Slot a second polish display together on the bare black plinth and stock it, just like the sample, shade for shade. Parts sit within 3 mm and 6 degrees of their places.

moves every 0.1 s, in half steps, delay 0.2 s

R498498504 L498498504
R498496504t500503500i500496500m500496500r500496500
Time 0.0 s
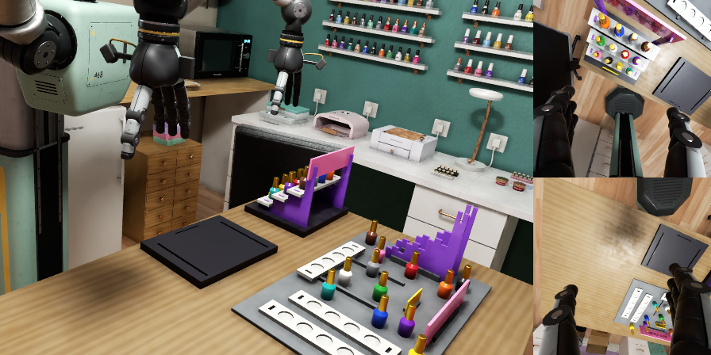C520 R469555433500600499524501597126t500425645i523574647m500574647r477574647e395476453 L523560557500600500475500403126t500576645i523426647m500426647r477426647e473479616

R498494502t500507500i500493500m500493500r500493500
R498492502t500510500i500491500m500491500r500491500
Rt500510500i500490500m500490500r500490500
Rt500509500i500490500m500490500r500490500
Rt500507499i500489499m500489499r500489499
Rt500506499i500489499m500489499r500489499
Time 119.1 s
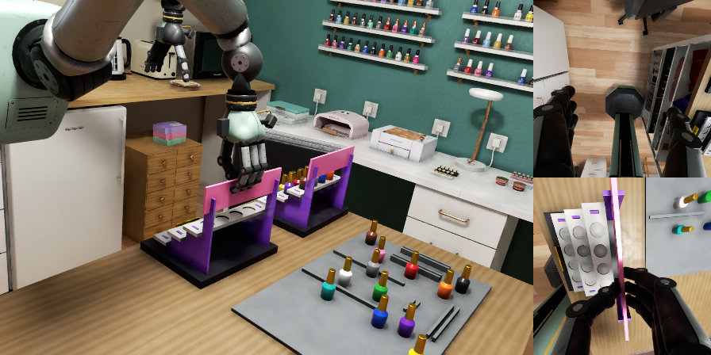C520 R504585472510599492576487437000t500491644i523508646m500508646r477508646e466486415 L437560619499600500579500439126t500576645i523426647m500426647r477426647e364480596

hold
R498500500t500519490i500486493m500489495r500488494
Rt500506498i500496499m500497499r500496499
Rt500499500i500501500m500501500r500501500
hold
Rt500499500m500501500r500501500
Ri500501500
Rt500497500i500503500m500503500r500503500
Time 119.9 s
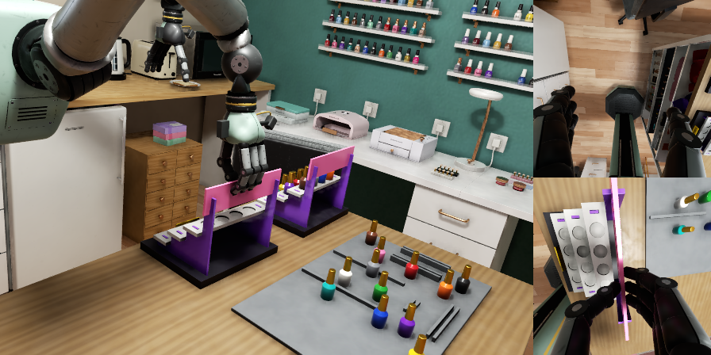C520 R504585472511599492576487437003t500489645i523510646m500510646r477509646e466486415 L437560619499600500579500439126t500576645i523426647m500426647r477426647e364480596

R496498500t500492500i500508500m500507500r500508500
Rt500488500i500510500m500509500r500510500
Rt500492500i500507500
Ri500504500r500504500
hold
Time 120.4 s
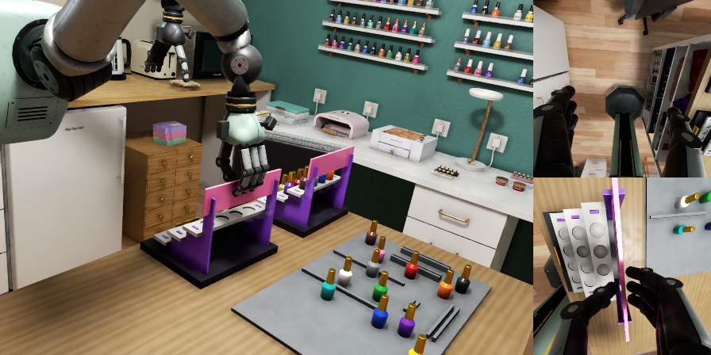C520 R504585472511599492576487437018t500481645i523517646m500517646r477517646e466486415 L437560619499600500579500439126t500576645i523426647m500426647r477426647e364480596

R498494500
R496478500
R496460500
R496440500
R496430498
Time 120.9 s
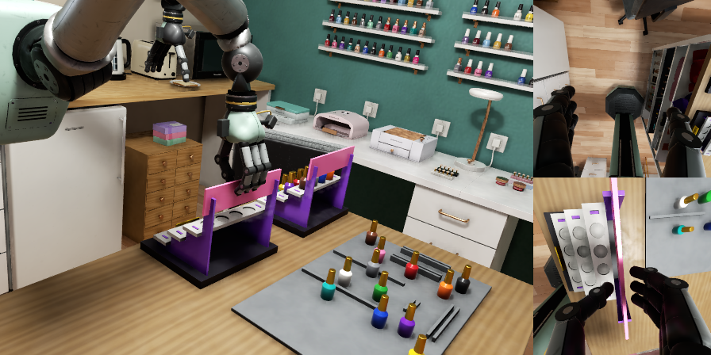C520 R504582472511599492576487437023t500479645i523520646m500519646r477520646e463484415 L437560619499600500579500439126t500576645i523426647m500426647r477426647e364480596

R496438500
R498454500
R498476500
hold
hold
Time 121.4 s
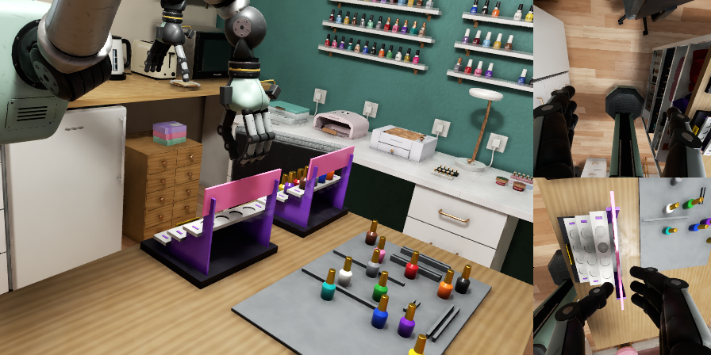C520 R504568472511599492576486437023t500479645i523520646m500519646r477520646e457479416 L437560619499600500579500439126t500576645i523426647m500426647r477426647e364480596

hold
Rt500499501i500501501m500501501r500501501
Rt500490503i500515504m500510503r500515504
Rt500473506i500544502m500527505r500544503
Rt500459503i500567490m500543502r500567490
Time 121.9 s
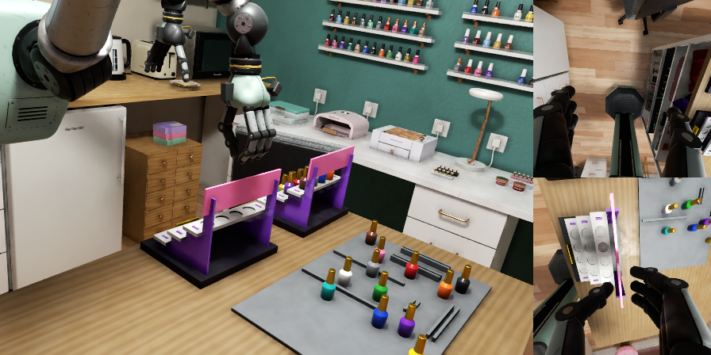C520 R504568472511599492576487437028t500477646i523523648m500522647r477523648e457479416 L437560619499600500579500439126t500576645i523426647m500426647r477426647e364480596

Rt500455497i500560484m500544497r500560483
Rr500536485
Rt500481495r500516490
Ri500508494r500511491
hold
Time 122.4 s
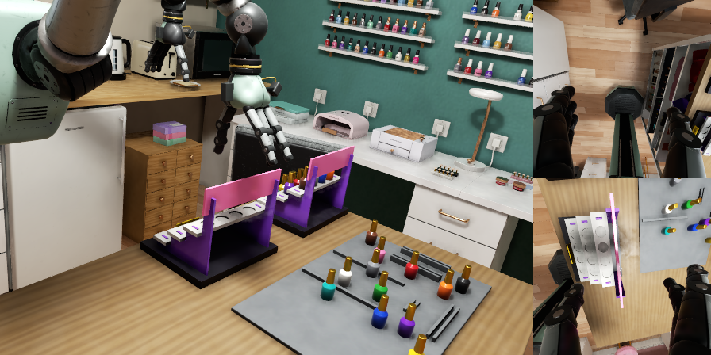C520 R504568472511599492576487437126t500428647i523595636m500572647r477595635e457479416 L437560619499600500579500439126t500576645i523426647m500426647r477426647e364480596

R502496500t500500499i500506495m500499500
R516488504502504500500t500504500m500495500
R537484510504508500500t500508500m500492500
R568498518504512498500t500510499m500490499
R594516525506516499500t500510499m500490499
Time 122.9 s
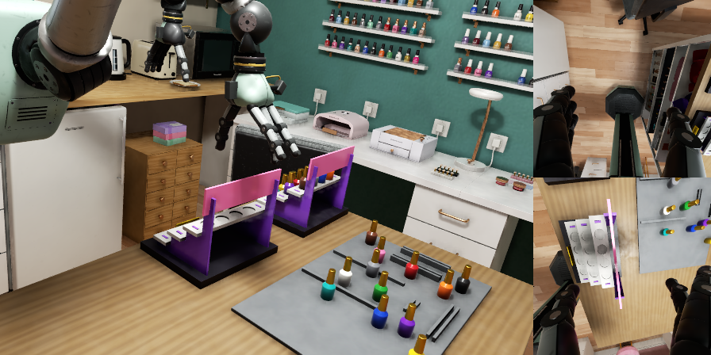C520 R508566473510599493575488434121t500430646i523602630m500568647r477602629e459478418 L437560619499600500579500439126t500576645i523426647m500426647r477426647e364480596

R605528529508518499500t500508499m500490499
R607536529508520497500t500507500m500490500
R605540529506520497500t500506500m500489500
R603542528506518497500t500506500m500489500
R603546528509518495500t500507500m500488500
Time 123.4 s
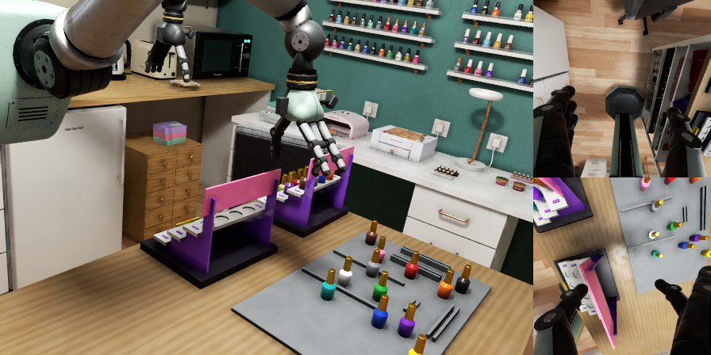C520 R537574481509600498562492422093t500442645i523602630m500552646r477603629e478483431 L437560619499600500579501439126t500576645i523426647m500426647r477426647e364480596

R604548526509520495500t500508499m500489500
R604550526507518495500t500509499m500488500
R601552528507518493500t500509500m500488500
R599556528507518493500t500509500m500488500
R596556525507516495500t500509500m500488500
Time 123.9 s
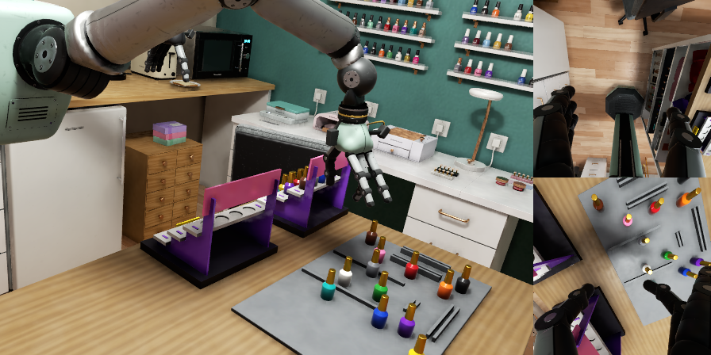C520 R565588490512599503548497412065t500452645i523602630m500535646r477603629e494494449 L437560620499600500579500439126t500576645i523426647m500426647r477426647e364480596

R590558525507516495500t500509500m500489500
R580560522507514493500t500510500m500495500
R555554515505510495500t500511500m500496500
R529540510502506496500t500512500
R511518505t500512500
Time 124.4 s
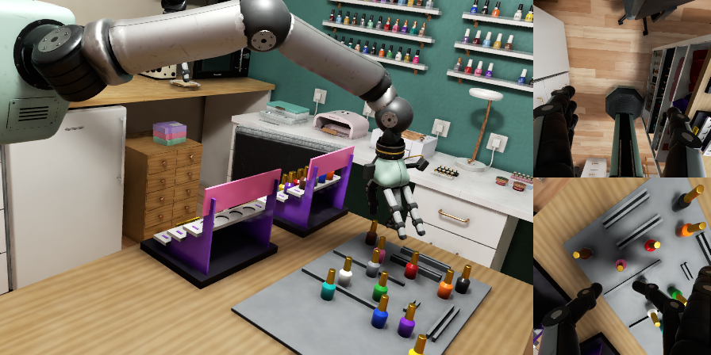C520 R588605496514599506536500407040t500465645i523602629m500522647r477603629e504511468 L437560620499600500579500439126t500576645i523426647m500426647r477426647e364480596

Rt500503499m500493498r500499501
Rt500512496i500498502m500479492r500497503
Rt500502500i500500499m500501500r500500501
R496498500t500503501
Ri500502498r500501499
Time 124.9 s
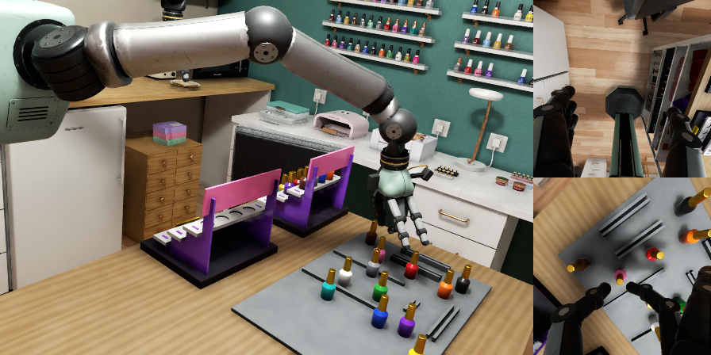C520 R590608497516599506535500406013t500478643i523601631m500509643r477602630e505513469 L437560619499600500579500439126t500576645i523426647m500426647r477426647e364480596

R496504502i500502498
R492512503500500498500m500502501r500502498
R492524503
R494536503
R496536502i500503498
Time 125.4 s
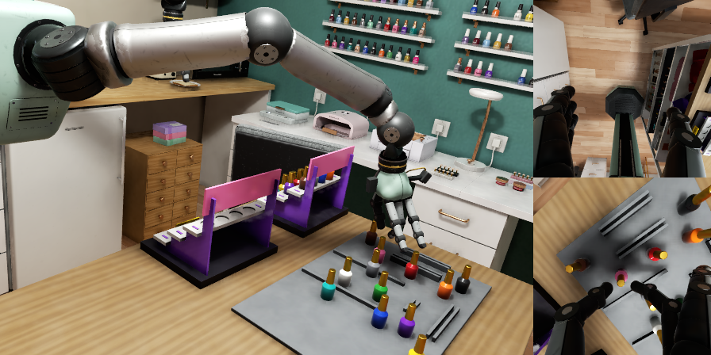C520 R589611497516598506535500406025t500478645i523599633m500520647r477600631e506514469 L437560619499600500579500439126t500576645i523426647m500426647r477426647e364480596

R496530500
R496516500i500504496
hold
Ri500502498
hold
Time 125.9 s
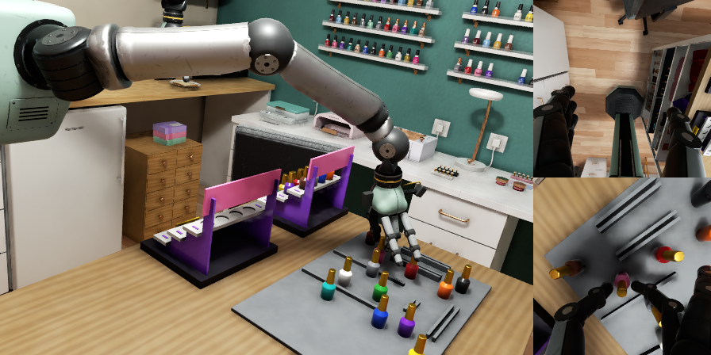C520 R589619498516598506535500406025t500478645i523602630m500521647r477601631e506518470 L437560620499600500579500439126t500576645i523426647m500426647r477426647e364480596

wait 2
Rt500502500m500498500r500502498
Rt500505500m500495500
Rm500495500
Rt500505500m500495500
Rt500505500m500495500
Rt500505500m500495500
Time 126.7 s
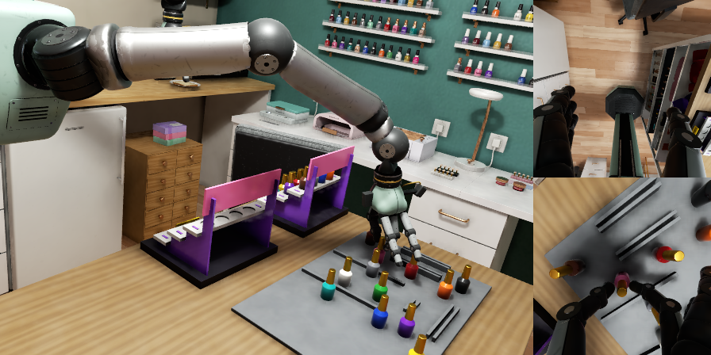C520 R589618498516598506535500406017t500482645i523603629m500516647r477600631e506518469 L437560619499600500579500439126t500576645i523426647m500426647r477426647e364480596

Rt500505500m500494500
Rt500503499i500499501m500494498r500502498
Rt500507497i500495504m500487494r500499500
Rt500512494i500494505m500480490r500496503
Ri500494505r500494504
Rt500514494i500494505m500480491r500495503
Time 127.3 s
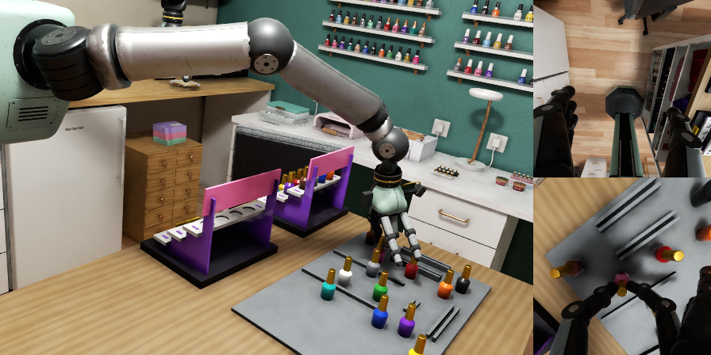C520 R589618498516598506535500406010t500485645i523600631m500512647r477598634e506518469 L437560620499600500579500439126t500576645i523426647m500426647r477426647e364480596

Rt500513495i500494505r500498502
Ri500493505
Ri500493504r500501499
Ri500493504
Ri500493504r500498501
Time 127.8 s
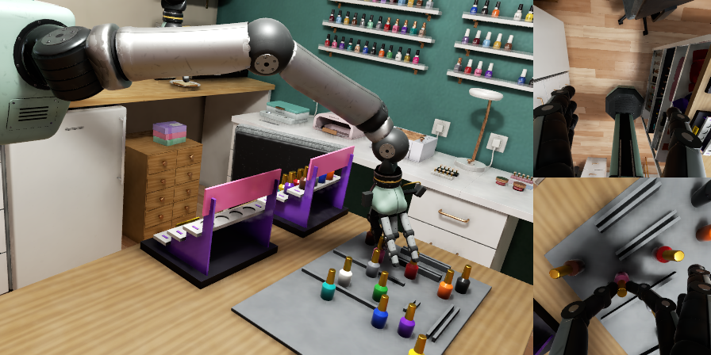C520 R589618498516598506535500406009t500486645i523591639m500512647r477590640e506518469 L437560620499600500579500439126t500576645i523426647m500426647r477426647e364480596

Ri500493504r500496502
hold
Ri500496502r500495503
R496494500r500495502
hold
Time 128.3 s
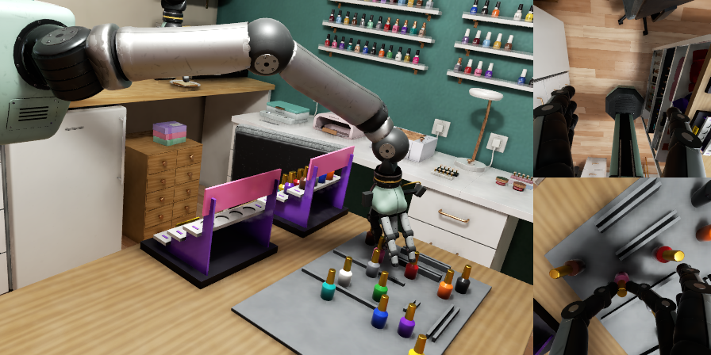C520 R589618498516598506535500406009t500486645i523581644m500512647r477585642e506518469 L437560620499600500579500439126t500576645i523426647m500426647r477426647e364480596

Ri500498501r500497501
R494484497r500497501
R494464497
R484436500502502500500
R469412504502508500500e484452478
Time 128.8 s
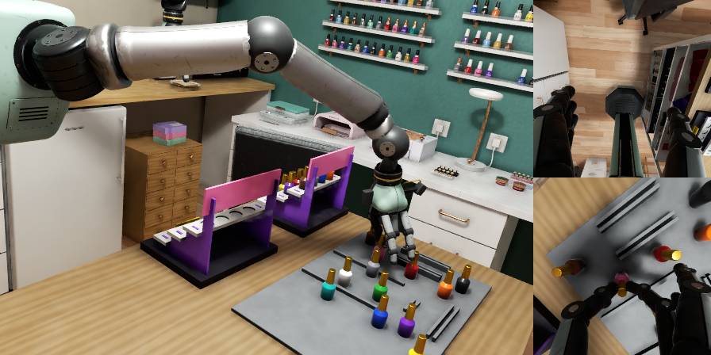C520 R589615497516598506535500406009t500486645i523579645m500512647r477579644e506516469 L437560620499600500579500439126t500576645i523426647m500426647r477426647e364480596

R451402504500514500500
R435404506500518502500
R422410509500524502500
R414416510500526502500
R408424509500528502500
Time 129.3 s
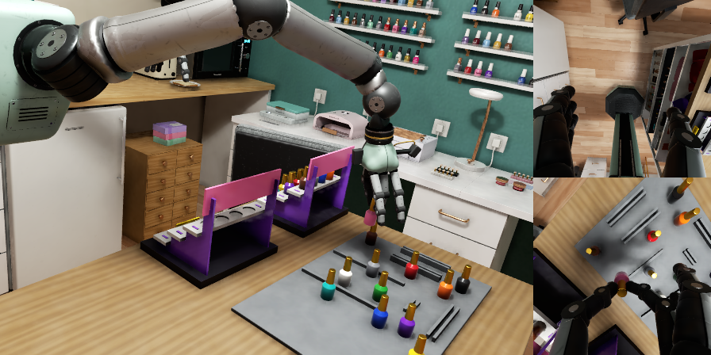C520 R576591499517598505521501402009t500486645i523578645m500512647r477578645e499499457 L437560619499600500579500439126t500576645i523426647m500426647r477426647e364480596

R402430510500530502500
R398438512498532502500
R394442514498532502500e462456479
R390450513500534502500e455444489
R386458513500536502500e459454489
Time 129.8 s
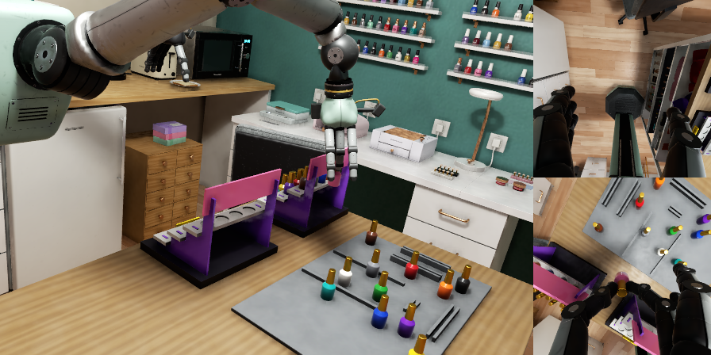C520 R550573501518598500493501400009t500486645i523578645m500512647r477578645e489488445 L437560619499600500579500439126t500576645i523426647m500426647r477426647e364480596

R382468514500536502500e460458495
R382482512500536504500e464464500
R384498512500536504500e478478499
R383516514500536502500
R392538513500534502500
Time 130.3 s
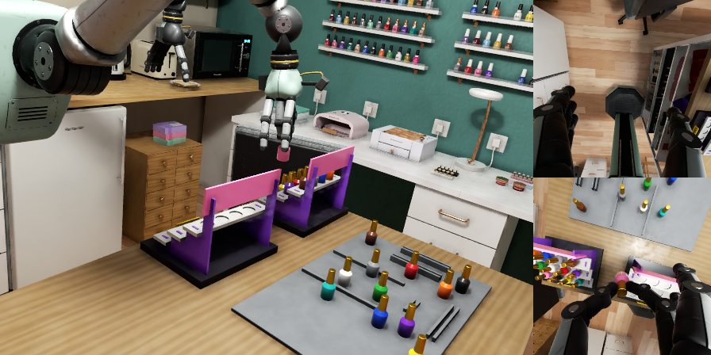C520 R519566504517598494461502408009t500486645i523578645m500512647r477578645e478478441 L437560619499600500579500439126t500576645i523426647m500426647r477426647e364480596

R404560511500530502500
R420582509500524502500
R439598507500518502500e548534540
R461604505500512502500e555544543
R478604501
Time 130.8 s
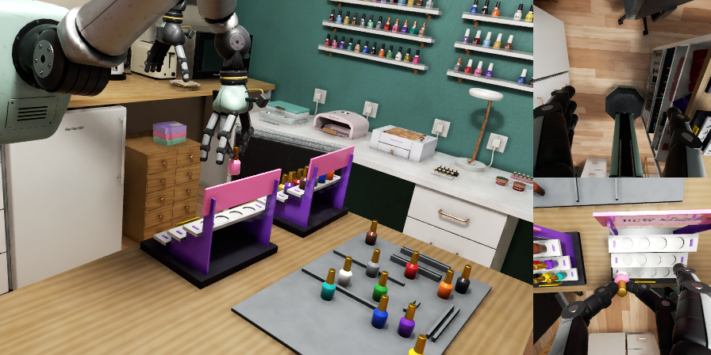C520 R496585507515598490439501421009t500486645i523578645m500512647r477578645e484482446 L437560619499600500579500439126t500576645i523426647m500426647r477426647e364480596

R488588499502502500500
R492564497502502500500
R496534498
R496512500
hold
